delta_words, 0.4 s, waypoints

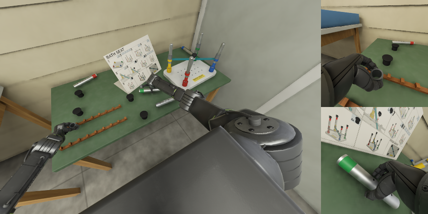R -69 629 603, 0 100 0, -12 0 99, 45, tips 13 10 105, 18 68 105, 3 68 105, -11 68 103, -23 71 91. L -507 577 261, 23 74 63, 94 0 -34, 28, tips 13 -18 105, 20 -58 105, 6 -59 105, -8 -35 47, -18 -35 43. Base. Camera 652, 0 82 57, 100 0 0

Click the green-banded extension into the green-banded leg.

R down 4 tipaway 0 close 2t500502500i500497500m500498500r500497500l500497500 L right 0 tipaway 0 close 14t500488498i499504499m500506498r500500500l500500500 B500500500
